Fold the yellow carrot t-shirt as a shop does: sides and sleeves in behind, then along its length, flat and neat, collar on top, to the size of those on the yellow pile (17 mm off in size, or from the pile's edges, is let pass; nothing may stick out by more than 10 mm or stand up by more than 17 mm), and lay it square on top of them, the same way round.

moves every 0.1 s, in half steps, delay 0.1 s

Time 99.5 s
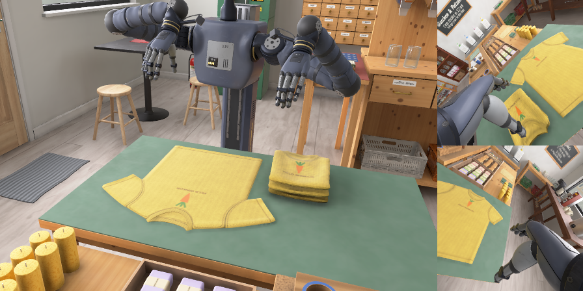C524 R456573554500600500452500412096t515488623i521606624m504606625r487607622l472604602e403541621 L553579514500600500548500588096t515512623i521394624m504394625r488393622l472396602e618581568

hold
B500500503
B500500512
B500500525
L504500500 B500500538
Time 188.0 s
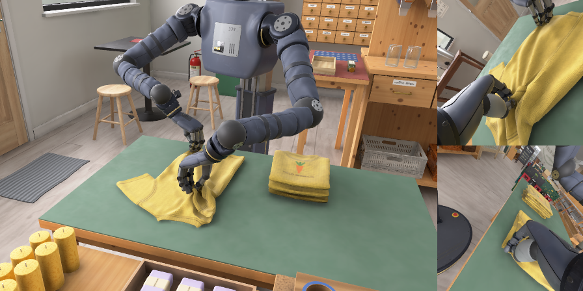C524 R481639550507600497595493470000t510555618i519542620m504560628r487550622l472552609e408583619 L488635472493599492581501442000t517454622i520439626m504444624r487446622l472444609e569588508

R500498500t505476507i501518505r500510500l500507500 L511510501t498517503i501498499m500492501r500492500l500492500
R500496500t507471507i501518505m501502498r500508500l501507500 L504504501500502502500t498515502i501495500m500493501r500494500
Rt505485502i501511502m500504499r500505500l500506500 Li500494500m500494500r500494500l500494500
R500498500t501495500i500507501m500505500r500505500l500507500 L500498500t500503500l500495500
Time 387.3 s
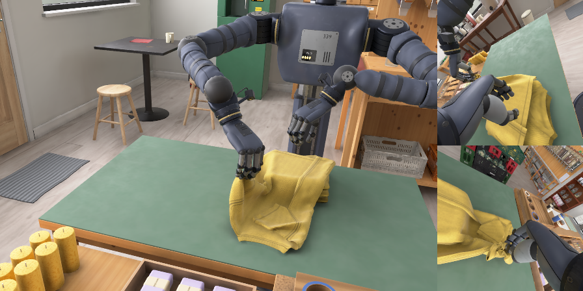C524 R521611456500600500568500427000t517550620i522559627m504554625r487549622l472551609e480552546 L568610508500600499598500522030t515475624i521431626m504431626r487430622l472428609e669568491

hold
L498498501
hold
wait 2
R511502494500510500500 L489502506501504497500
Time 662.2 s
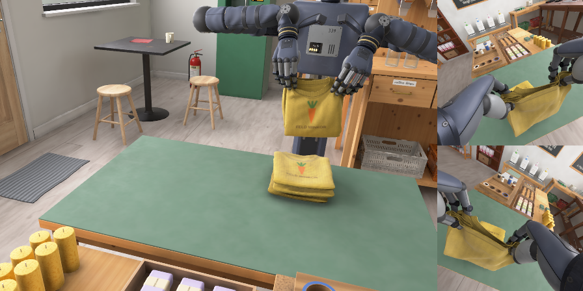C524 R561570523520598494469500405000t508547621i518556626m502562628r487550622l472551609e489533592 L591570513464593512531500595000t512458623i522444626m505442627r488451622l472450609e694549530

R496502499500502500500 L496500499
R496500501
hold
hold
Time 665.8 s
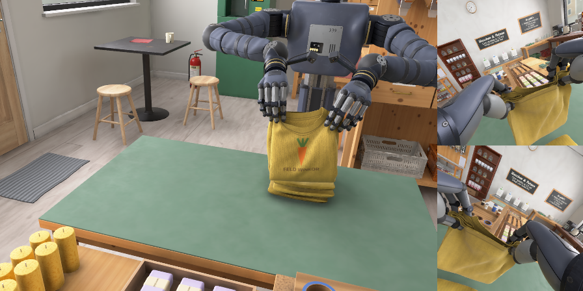C524 R542579472508589455473458413000t508548620i519556626m502562628r487550622l472551609e498546582 L572579463453584474528542587000t513457623i522444626m505441627r488451622l472451609e675560528

L502500499
hold
hold
hold
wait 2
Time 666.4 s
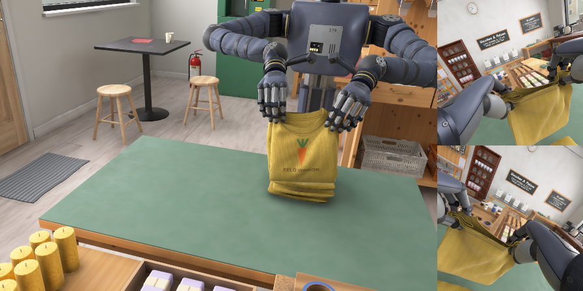C524 R542579472507589454473458414000t508548620i519556626m502562628r487550622l472551609e499547582 L572579463453584473527542587000t513457623i522444626m505441627r488451622l472451609e675560529

R503502501 L501502502
R503506501498500501500 L501506502498500501500
R503510501496500501500 L503510501496500501500
R503512501496498501500e497500503 L503510501
R503512503496498501500e497504503 L503512503497500503500e507504502
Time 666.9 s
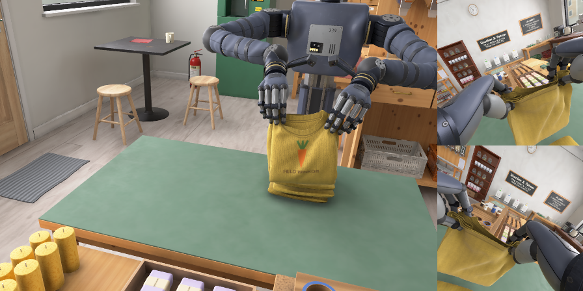C524 R543581472507588453473456414000t508548620i519556626m502562628r487550622l472551609e499548582 L572581463453584472527544586000t513457623i522444626m505441627r488451622l472451609e676561529

R501512504496500501500 L504514505497500503500e509506503
R502516508496500501500 L506516506494500502500
R504518507494500502500 L505518509494500502500
R505518509492500502500 L506518511494500502500
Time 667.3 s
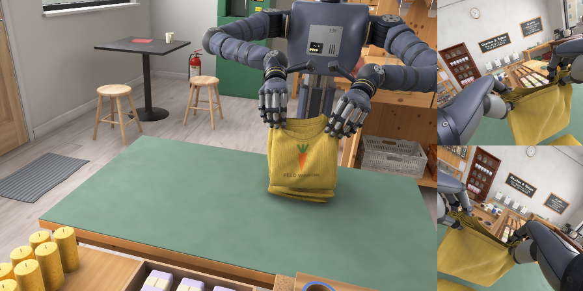C524 R543583473507587451474454415000t508548620i519556626m502562628r487550622l472551609e498550583 L573583464451582470526546585000t513457623i522444626m505441628r488451622l472451609e677563530

R506520513492500502500 L506520513494498502500
R506520517494498502500 L507518517492498502500
R507520523494498502500 L509518522492500502500
R511518528492500502500 L512520530492500502500
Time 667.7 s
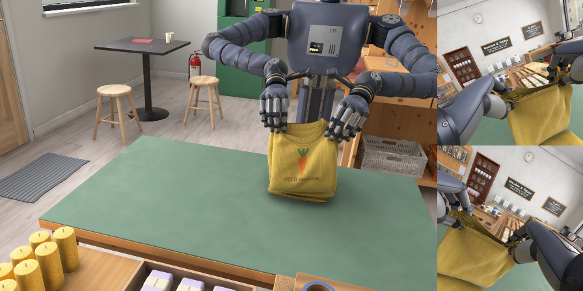C524 R544588476505584446475449418000t508548620i519556626m502562628r487550622l472551609e497555585 L575588467450579465524551582000t513457623i522444626m505441628r488451622l472451609e680569532

R513518534492500502500e489520518 L514518536492500502500
R512518538492498502500e488520521 L514518537494498502500
R512518538492498502500e490520520 L512518538494498502500
R511520534494500502500e493520517 L509518535492500502500
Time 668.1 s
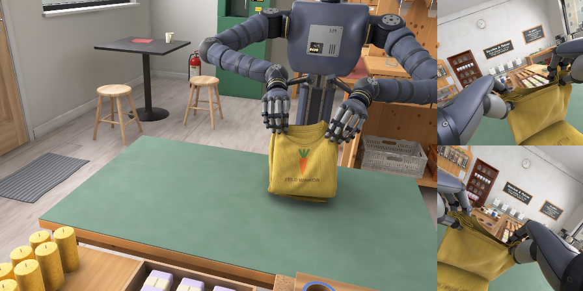C524 R547592483504581441477444421000t508548620i519556626m502562628r487550622l472551609e495559589 L577592474449577461523556580000t513457623i522444626m505441627r488451622l472451609e684575536

R510520530494500502500e496520514 L510518530492500502500
R509518527494500502500 L511518526494500502500
R508516525494500502500 L508516525496500501500
R507514521494500502500 L505514522496500501500
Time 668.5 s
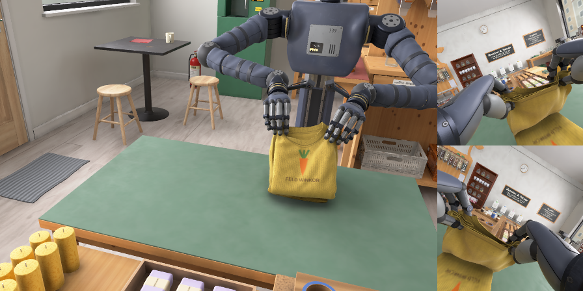C524 R549596489503578438477440423000t508548620i519556626m502562628r487550622l472551609e494564592 L579596480448574457522560577000t513457623i522444626m505441627r488451622l472451609e688580540

R506514519m502483492 L504512520494500502500
R505512515496500501500 L505512515
R504510513 L504510513496500501500
R504508511498500501500 L504508511
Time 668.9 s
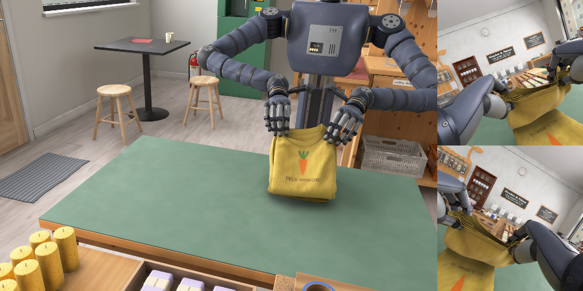C524 R550599493502576435478437425000t508548620i519556626m502562628r487550622l472551609e493567595 L580598484448572455522562575000t513457623i522444626m505441627r488451622l472451609e689584543

R503506510498498501500 L503508510498500501500
R503506510496498501500 L504506507498500501500e505500503
R502506508 L502504508498500501500
hold
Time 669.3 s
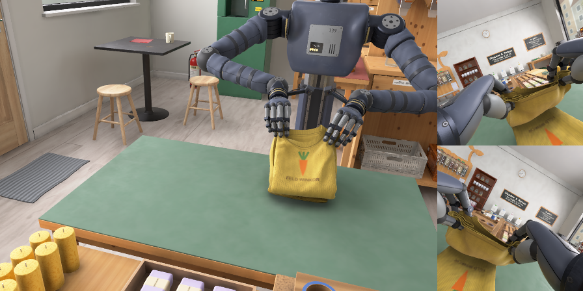C524 R551600495502575434479436426000t508548620i519556626m502562628r487550622l472551609e493569596 L581600486447571454521564574000t513457623i522444626m505441627r488451622l472451609e690585545

L501502502
hold
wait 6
R501502504 L501502504498500501500
R502506508498500501500 L502506508
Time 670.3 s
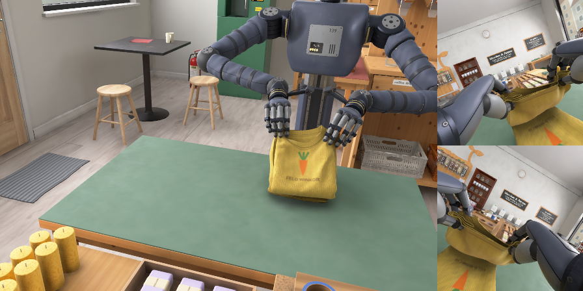C524 R551600495502575434479436426000t508548620i519556626m502562628r487550622l472551609e493569597 L581600487447571454521564574000t513457623i522444626m505441627r488451622l472451609e691585545

R503508510 L503508510498500501500
R504510511496500501500 L504508511496500501500
R504512513 L504510513
R505514515496500501500e499506504 L505514515496500501500
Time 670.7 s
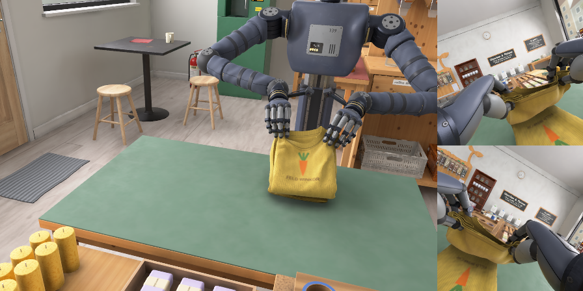C524 R552601497502574433479435427000t508548620i519556626m502562628r487550622l472551609e493571598 L581602488447570452521565573000t513457623i522444626m505441627r488451622l472451609e691587547

R506516517496500501500 L506516517496500501500
R506518519496500501500 L506518519496500501500
R507522521494500502500 L507520521494500502500
R507522523494500502500 L507524523494500502500
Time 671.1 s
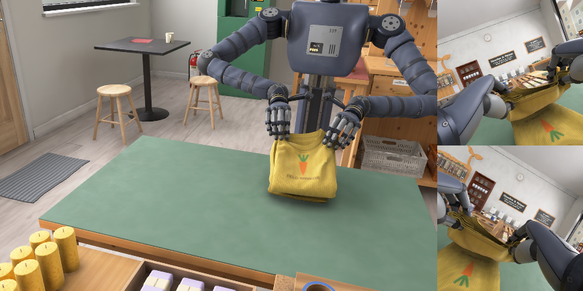C524 R553605501501572431479433429000t508548620i519556626m502562628r487550622l472551609e493573599 L583605492446568450521568571000t513457623i522444626m505441627r488451622l472451609e693590550

R508526525494500502500 L508524525494500502500
R508526525492500502500 L508526525492500502500e509516522
R509528527492500502500 L509528527492500502500
R509530527492500501500 L509530527492500502500
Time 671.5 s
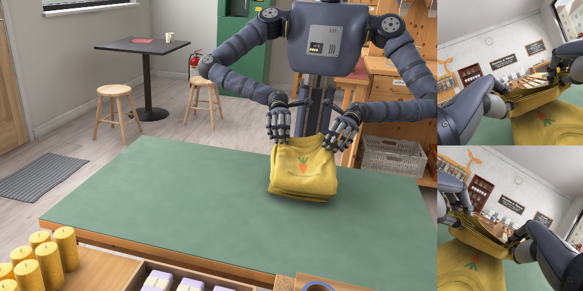C524 R554611506500569427481429433000t508548620i519556626m502562628r487550622l472551609e494578602 L584611497445565447520571567000t513457623i522444626m505441627r488451622l472451609e695595555

R509528527492500502500 L508528525492500502500
R507526523494500502500e505514509 L507526523494500502500
R506522519494500502500 L506522519494500502500
R505518515494500502500 L506518517494500502500
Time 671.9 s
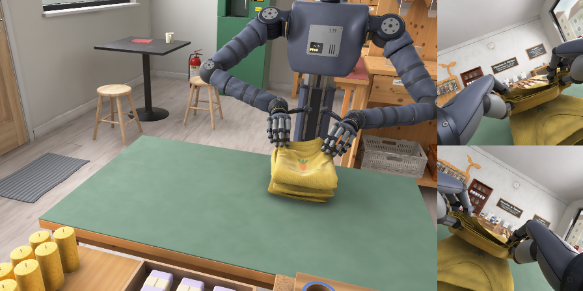C524 R556616510499565424481425436000t508548620i519556626m502562628r487550622l472551609e495583605 L586616502445562444519575564000t513457623i522444626m505441627r488451622l472451609e696599561

R504516513496500501500 L504516513496500501500
R504512511496500501500 L504512511496500501500
R503510510 L503510510
R502508508498500501500 L502508508498500501500
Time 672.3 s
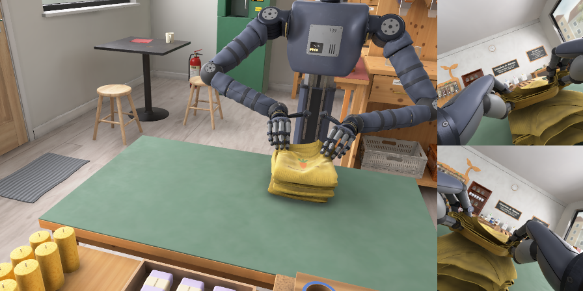C524 R557620513499562422482423439000t508548620i519556626m502562628r487550622l472551609e496586607 L587620505444559442518577561000t513457623i522444626m505441627r488451622l472451609e697601564

R502508506498500501500 L502508506498500501500
R502506506498500501500 L502506506498500501500
R502504506 L502504506498500501500
R501504504498500501500
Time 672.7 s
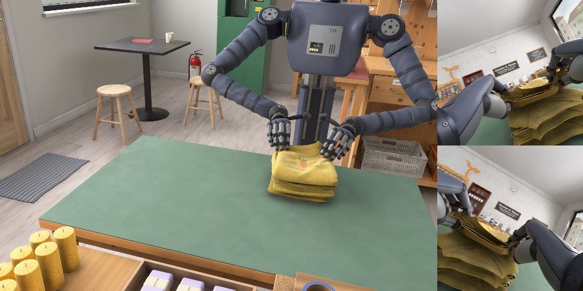C524 R558621515498561421482422440000t508548620i519556626m502562628r487550622l472551609e497587608 L587622506444558441518578560000t513457623i522444626m505441627r488451622l472451609e697602566

L501502502
hold
hold
hold
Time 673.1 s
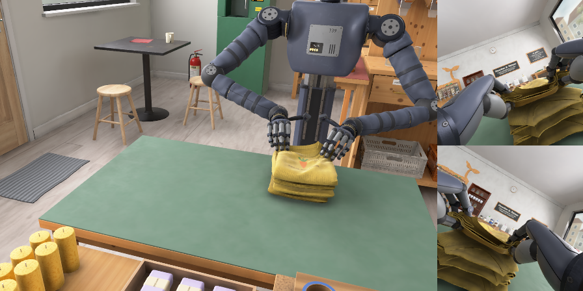C524 R558622515498560420483421441000t508548620i519556626m502562628r487550622l472551609e497587608 L587622507443557441518579559000t513457623i522444626m505441628r488451622l472451609e697602566

R501502502
R501502504 L501502502498500501500
R502504506498500501500 L502504506496500501500
R502506508496500501500 L502508508496500501500
R503510510494500502500 L505510509496500501500
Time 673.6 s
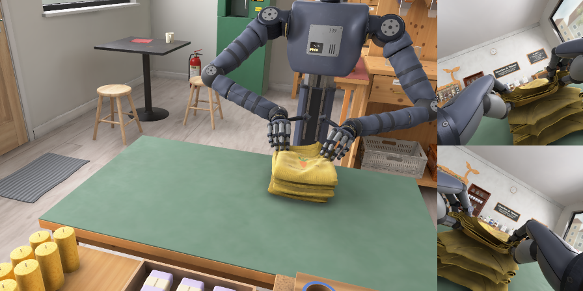C524 R558622516498560420483421442000t508548620i519556626m502562628r487550622l472551609e497588608 L587622507443556440517580558000t513457623i522444626m505441628r488451622l472451609e697602567

R505512509494498502500 L506510511494500502500
R505512509494498502500 L504510511494500502500r500502499
R503510510496500501500 L503510510496500501500
L502508506498500501500
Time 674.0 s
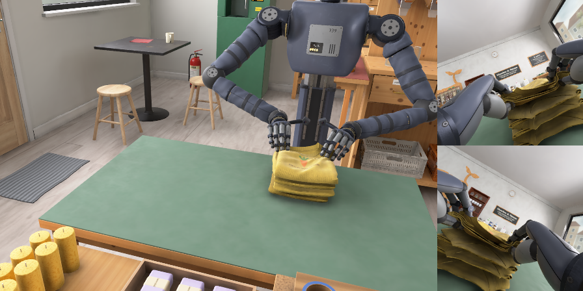C524 R559624518497556417484418445000t508548620i519556626m502562628r487551622l472551609e498590609 L588624509443553437516582555000t513457623i522444626m505441628r487450622l472451609e697603569

R501506504500500500500 L501508504
L501508502500500500500
R500504500500500500500 Lr501507497
R500504500
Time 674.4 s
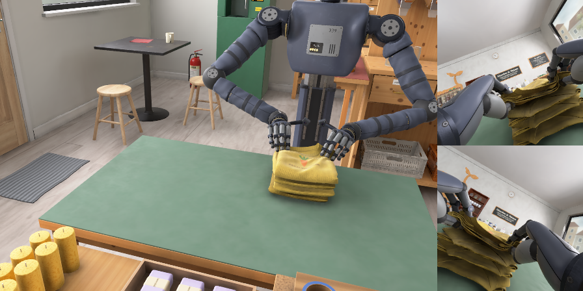C524 R559624519497554416484417447000t508548620i519556626m502562628r487551622l472551609e499590610 L589624510442551436515583553000t513457623i522444627m505441628r487450623l472451609e697604569

hold
hold
R499502498t511523488i501481491m503484492l500501500 L500504500t506472486i497521491m499515493r502505498l500499500
R499498496t509509497i501489496m502489495r500503499l500504500 L499500498t504485494i498512495m499509495r501499499l500495500
R498496494t506493503i499500499m501494497r500507500l501506500 L499498496t502502500i498501498m499503497r500492500l500492500
